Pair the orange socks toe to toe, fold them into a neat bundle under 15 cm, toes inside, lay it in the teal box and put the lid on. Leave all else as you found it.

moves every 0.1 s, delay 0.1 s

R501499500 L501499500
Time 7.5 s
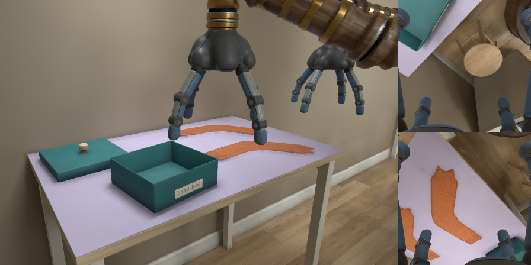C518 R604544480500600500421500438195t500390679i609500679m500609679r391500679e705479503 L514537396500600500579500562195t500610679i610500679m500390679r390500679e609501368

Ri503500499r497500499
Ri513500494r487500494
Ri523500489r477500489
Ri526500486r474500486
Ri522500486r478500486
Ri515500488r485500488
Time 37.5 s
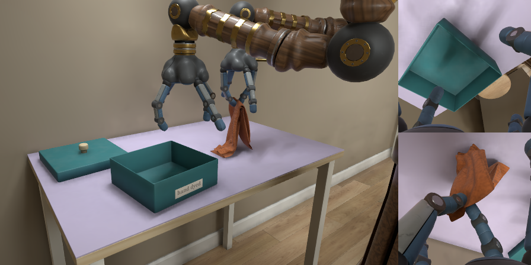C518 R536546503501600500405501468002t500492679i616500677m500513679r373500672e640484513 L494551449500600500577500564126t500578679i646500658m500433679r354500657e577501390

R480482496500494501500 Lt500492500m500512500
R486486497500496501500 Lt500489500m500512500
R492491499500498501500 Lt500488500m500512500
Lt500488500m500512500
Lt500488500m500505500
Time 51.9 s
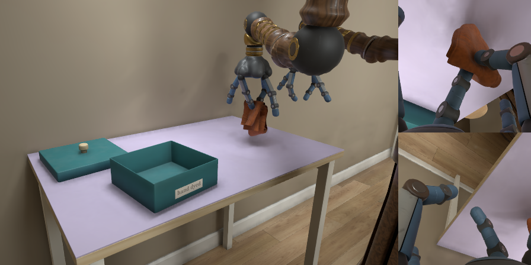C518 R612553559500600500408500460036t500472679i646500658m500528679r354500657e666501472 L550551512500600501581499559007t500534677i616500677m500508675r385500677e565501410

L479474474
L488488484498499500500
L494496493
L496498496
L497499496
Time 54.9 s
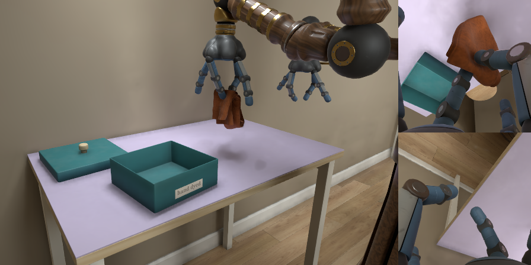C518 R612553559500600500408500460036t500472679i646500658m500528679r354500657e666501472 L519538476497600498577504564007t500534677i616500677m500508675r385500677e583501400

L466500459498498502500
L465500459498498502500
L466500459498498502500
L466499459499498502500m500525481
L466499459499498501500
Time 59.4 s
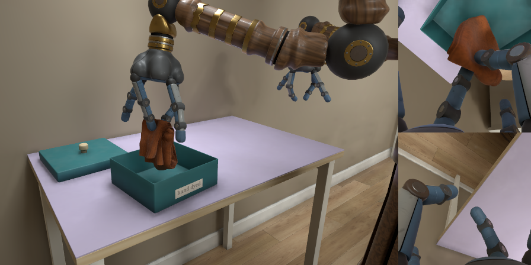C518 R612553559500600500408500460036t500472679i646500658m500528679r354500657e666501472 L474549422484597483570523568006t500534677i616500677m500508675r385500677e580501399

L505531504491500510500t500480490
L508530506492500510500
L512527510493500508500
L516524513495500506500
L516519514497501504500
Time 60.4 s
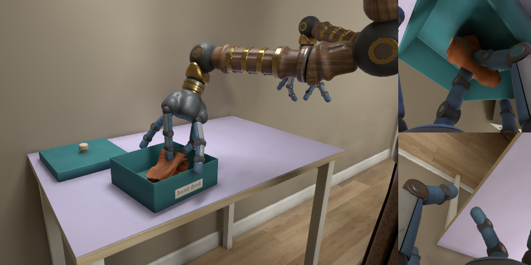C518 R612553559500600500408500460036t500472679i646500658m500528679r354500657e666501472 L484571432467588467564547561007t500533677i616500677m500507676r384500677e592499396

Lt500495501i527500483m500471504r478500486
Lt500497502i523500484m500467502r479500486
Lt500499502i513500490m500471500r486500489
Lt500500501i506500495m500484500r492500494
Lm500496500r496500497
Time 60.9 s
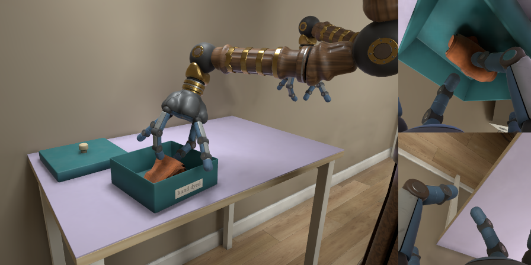C518 R612553559500600500408500460036t500472679i646500658m500528679r354500657e666501472 L484571432467588467564547561036t500528679i644500659m500472678r357500660e592499396

hold
Lm500503500
hold
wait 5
L503490503t500506500m500494501
L506480507
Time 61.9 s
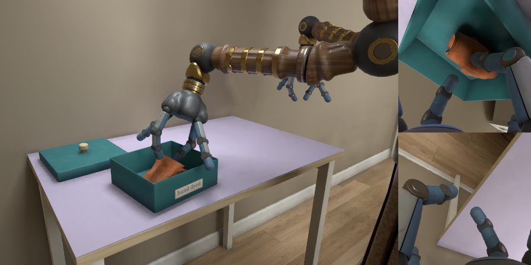C518 R612553559500600500408500460036t500472679i646500658m500528679r354500657e666501472 L484571432467588467564547561036t500528679i645500658m500472678r354500658e592499396

L505471512m500495500
L499467516
L482474519503500497500
L466486518506500493500
L456494517507500492500
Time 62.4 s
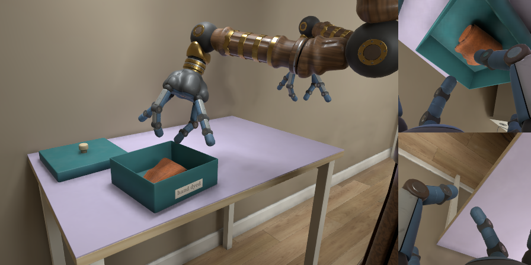C518 R612553559500600500408500460036t500472679i646500658m500528679r354500657e666501472 L482557439468589469565545562047t500534679i645500658m500467679r354500658e587500397

L453499515507499493500
L453500515507500494500
L453499514507500494500
L454499515507500494500
L454499515507500494500
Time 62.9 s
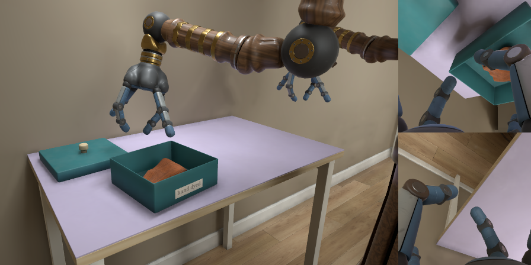C518 R612553559500600500408500460036t500472679i646500658m500528679r354500657e666501472 L457556449480596480569528567048t500534679i645500658m500467679r354500658e556501404

L454499515507500494500
L454499515507500494500e445483507
L455500516507500495500e446480507
L455500515507500495500
L456503515508501494500
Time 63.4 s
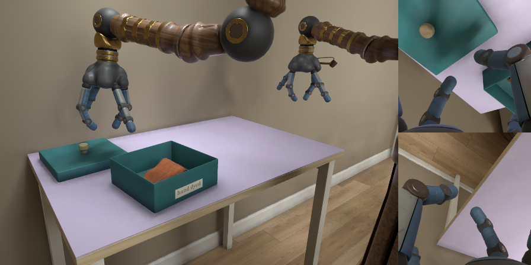C518 R612553559500600500408500460036t500472679i646500658m500528679r354500657e666501471 L432557458492599490571512569048t500534679i645500658m500467679r354500658e526493409

L459508514509500494500
L470517510506500496500
L482524506
L493524503
L499518501
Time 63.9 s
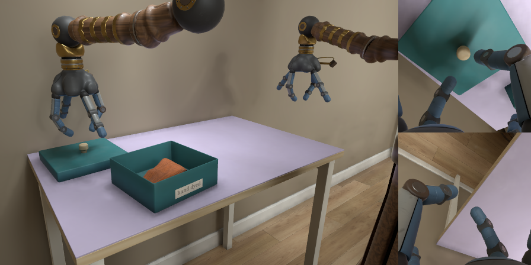C518 R612553559500600500408500460036t500472679i646500658m500528679r354500657e666501471 L413565465502600500572499570048t500534679i645500658m500467679r354500658e503479416

L502509499
L502502499
hold
hold
hold
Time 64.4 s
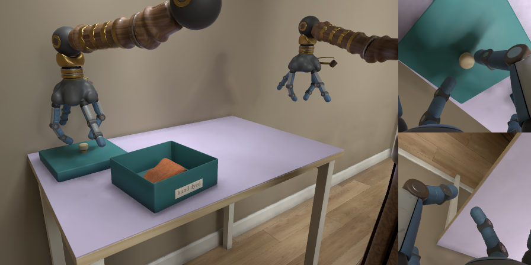C518 R612553559500600500408500460036t500472679i646500658m500528679r354500657e666501471 L412570465501600501572499569048t500534679i645500658m500467679r354500658e502478417

hold
L502498500
L503498500
hold
L502498500
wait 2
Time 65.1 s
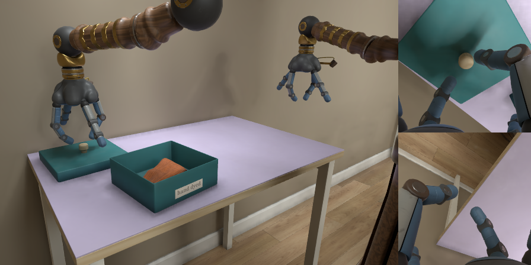C518 R612553559500600500408500460036t500472679i646500658m500528679r354500657e666501471 L412570465501600501572499569048t500534679i645500658m500467679r354500658e503478417

L502503499
L502507499
L502511500
L502513500
L502511500
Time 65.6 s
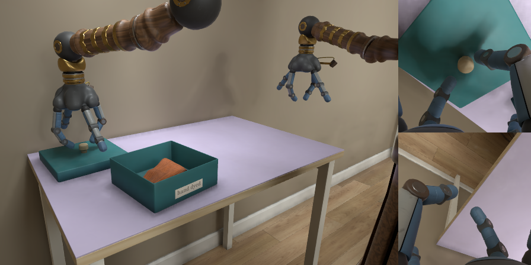C518 R612553559500600500408500460036t500472679i646500658m500528679r354500657e666501471 L413574465501600501572499569048t500534679i645500658m500467679r354500658e502478417

L501506500
hold
L502499500
Lt500496499m500502500
Lt500494499m500504500
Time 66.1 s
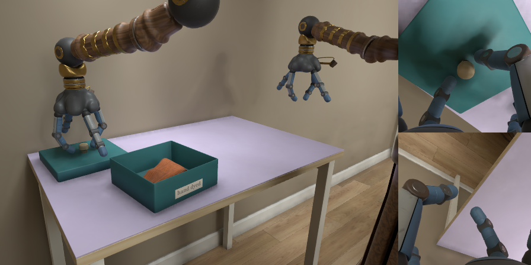C518 R612553559500600500408500460036t500472679i646500658m500528679r354500657e666501471 L413577465501600501572499569047t500533679i645500658m500467679r354500658e501477418

Lt500494500m500504500
Lt500496500m500505500
Lt500496500m500505500
Lt500495500m500505500
Lm500505500
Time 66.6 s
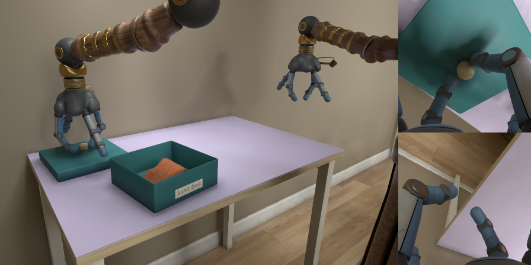C518 R612553559500600500408500460036t500472679i646500658m500528679r354500657e666501471 L413577465501600501572499569032t500525679i645500658m500473679r354500658e501477418

Lt500495500m500505500
Lt500501500m500505500
Lm500505500
Lt500495498m500506497
Lt500485493i497500502m500517490r503500503
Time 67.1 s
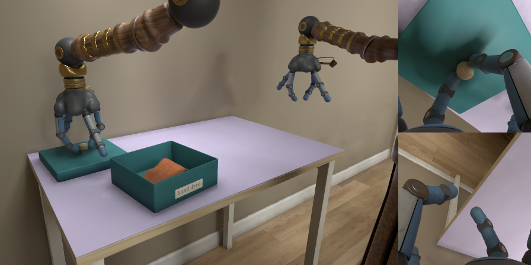C518 R612553559500600500408500460036t500472679i646500658m500528679r354500657e666501471 L413577465501600501572499569026t500524679i645500658m500479679r354500658e501477418

Lt500478488i493500506m500527482r507500506
Lt500478487i491500508m500531479r509500508
Lt500478487i492500506m500531479r508500507
Li494500505r508500506
Li494500504r508500506
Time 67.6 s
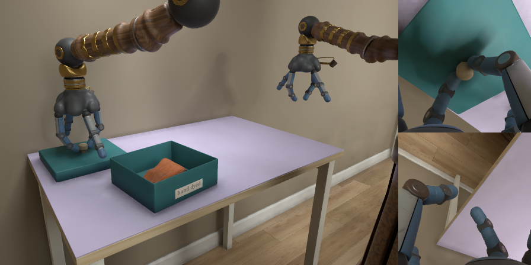C518 R612553559500600500408500460036t500472679i646500658m500528679r354500657e666501471 L413577465501600501572499569021t500520678i634500668m500480678r363500665e501477418

Li495500503r506500504
Li497500502r505500503
L501496500
L501488500r504500502
L502477499r505500503
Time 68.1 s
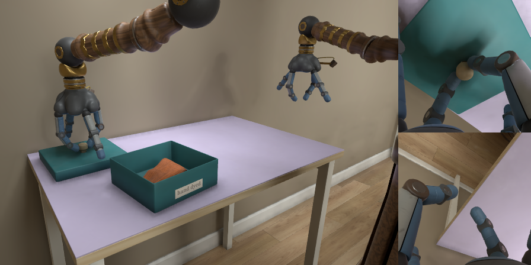C518 R612553559500600500408500460036t500472679i646500658m500528679r354500657e666501471 L413576466501600501572499569021t500520678i626500673m500480678r372500671e501477418

L502466499r506500503
L503459499
L508457496r504500502
L516460491r504500502e512510488
L529472485500499499500
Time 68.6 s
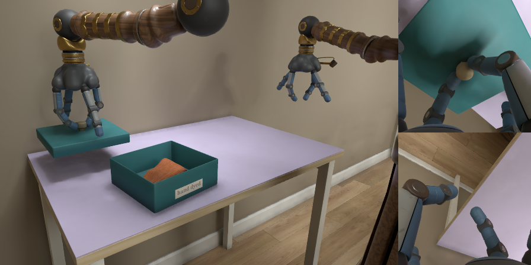C518 R612553559500600500408500460036t500472679i646500658m500528679r354500657e666501471 L415557464500600501572499569021t500520678i627500673m500480678r379500675e506481415

L538485480
L543495477499498499500m499531479r502500501
L543499477
L544501477
L544501476500499499500
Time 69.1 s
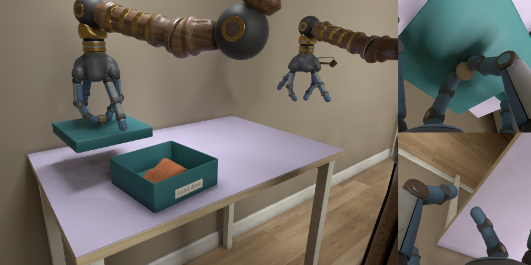C518 R612553559500600500408500460036t500472679i646500658m500528679r354500657e666501471 L435551453500600501570499571021t500520678i627500673m500480678r382500677e525493407

L544500477500498499500
L543500477
L543501477499499499500
L544501477499499500500
L544500477499498500500
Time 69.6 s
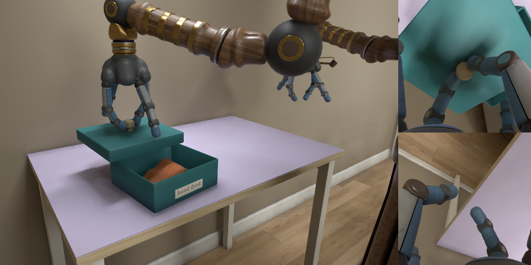C518 R612553559500600500408500460036t500472679i646500658m500528679r354500657e666501472 L458551441500600502569499573021t500520678i627500673m500480678r382500677e551500402

L543500477
L538502479499499499500
L533504482
L523507488
L513509494
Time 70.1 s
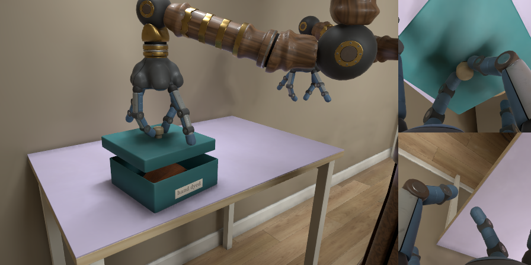C518 R612553559500600500408500460036t500472679i646500658m500528679r354500657e666501472 L479552430500600501567499574021t500520678i627500673m500480678r382500677e575502399

L505506497
hold
hold
hold
hold
L501499499500499500500
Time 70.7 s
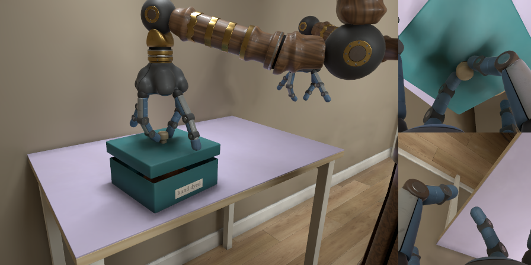C518 R612553559500600500408500460036t500472679i646500658m500528679r354500657e666501472 L481555429500600501567499574021t500520678i627500673m500480678r382500677e579501399

L501501499500498500500
L502503500500498500500
L502504500e502500504
L501504499
L501504499
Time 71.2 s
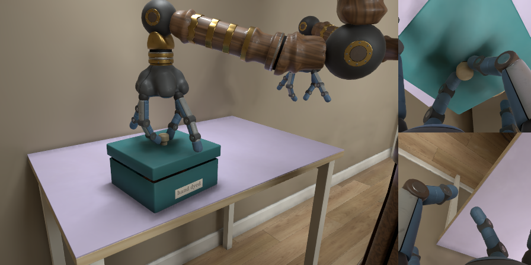C518 R612553559500600500408500460036t500472679i646500658m500528679r354500657e666501472 L481556429501600501566499576021t500520678i627500673m500480678r382500677e579501400

L501504500
L501504500
L501504499
L501504499
L501504499
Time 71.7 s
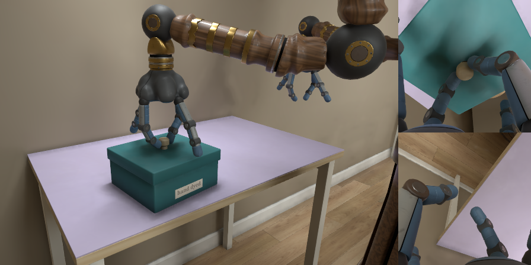C518 R612553559500600500408500460036t500472679i646500658m500528679r354500657e666501472 L481559429501600500566499575021t500520678i627500673m500480678r382500677e580501400

L501504500
L501504500
L501504499
L500504499
L500504499
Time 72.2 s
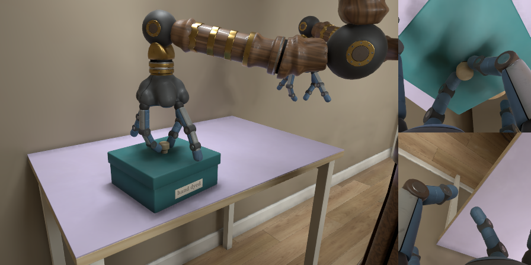C518 R612553559500600500408500460036t500472679i646500658m500528679r354500657e666501472 L481562429501600500566499575021t500520678i627500673m500480678r382500677e580501400

L501504499
L501505500
L501504500
L501504499m499530480r501500500
L501504499
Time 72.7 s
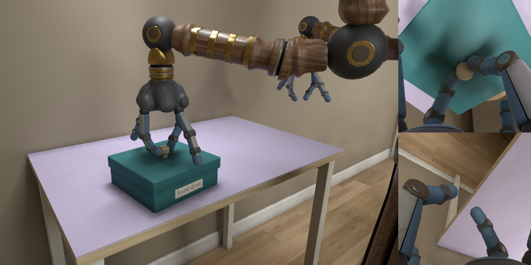C518 R612553559500600500408500460036t500472679i646500658m500528679r354500657e666501472 L481565429500600500566499575021t500520678i627500673m500480678r382500677e581501400

L501499499
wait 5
Lt500481489m499526484r501500500
Lt500492496i501500499m500512494
Lt500501500i501500500m500499500r499500500
Lt500501500r499500500
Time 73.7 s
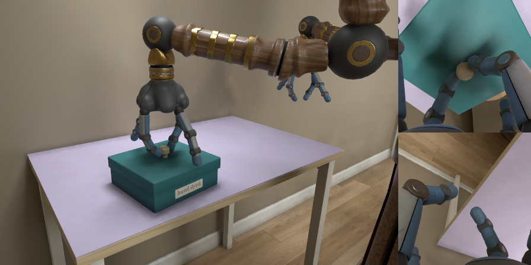C518 R612553559500600500408500460036t500472679i646500658m500528679r354500657e666501472 L481565429500600501566499575022t500520678i626500673m500479678r385500677e581501400

Lt500502500i502500499m500499500
Lt500502499m500498499
Lt500504500m500496500r498500499
Lt500508500i509500493m500491500r485500492
Li514500490m500493501r483500490
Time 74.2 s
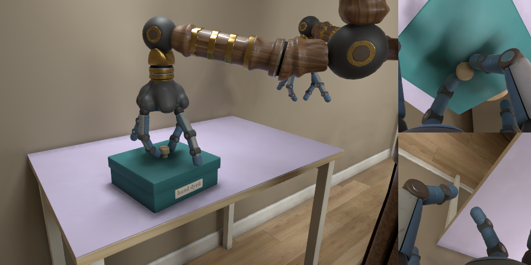C518 R612553559500600500408500460036t500472679i646500658m500528679r354500657e666501472 L481565429500600500566499575030t500525678i627500672m500475678r382500676e581501400

Li513500490r483500490
Li511500491r485500489
L500492500i507500494r488500490
L501482499r494500495
L502472499r495500496
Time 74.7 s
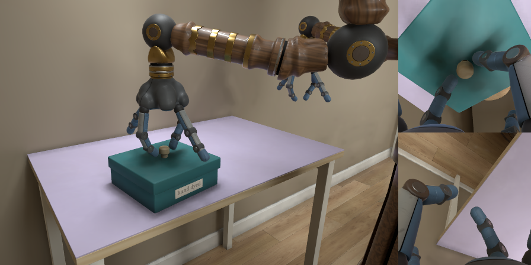C518 R612553559500600500408500460036t500472679i646500658m500528679r354500657e666501472 L481562429500600500566499575042t500531678i644500659m500470679r360500663e581501400

L504464499i501500499
L509460498r496500496
L516461497
L521466497r497500497
L523472497r495500496
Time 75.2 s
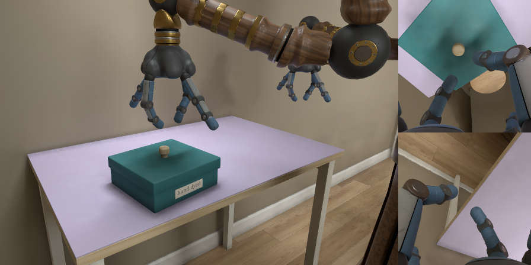C518 R612553559500600500408500460036t500472679i646500658m500528679r354500657e666501472 L487541428500600501566500575042t500531678i646500658m500470679r358500661e583501399

L518483497e511498508
L510493498r497500497e509498517
L504496500e506498521
L503496500e505497521
L504496499e506497521
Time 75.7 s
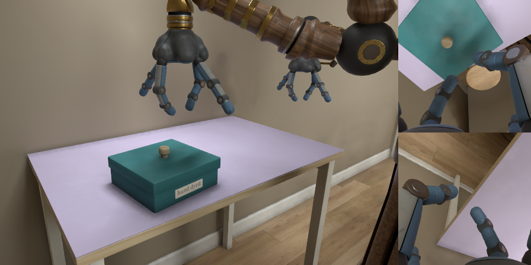C518 R612553559500600500408500460036t500472679i646500658m500528679r354500657e666501472 L492536428500600501566499575042t500531678i646500658m500470679r354500657e588500405

L505496499e507497521
Le504497516
L501498499
hold
hold
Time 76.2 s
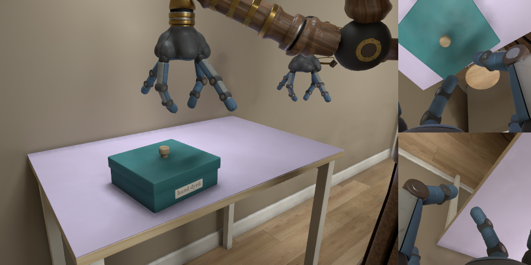C518 R612553559500600500408500460036t500472679i646500658m500528679r354500657e666501472 L494535428500600501566499575042t500531678i646500658m500470679r354500657e591498414

hold
hold
hold
L500500499
hold
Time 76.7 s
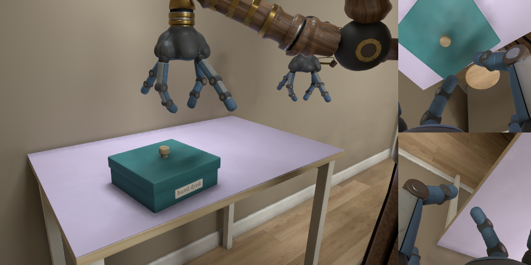C518 R612553559500600500408500460036t500472679i646500658m500528679r354500657e666501472 L493535428500600500566499575042t500531678i646500658m500470679r354500657e591498414

hold
hold
L501500499
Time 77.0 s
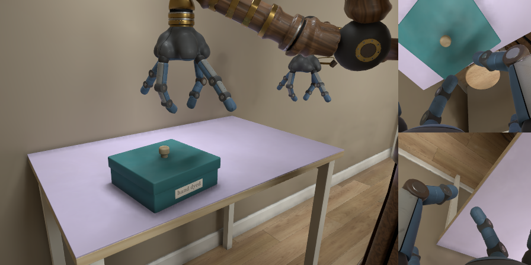C518 R612553559500600500408500460036t500472679i646500658m500528679r354500657e666501472 L493535428500600500566499575042t500531678i646500658m500470679r354500657e590498414

done
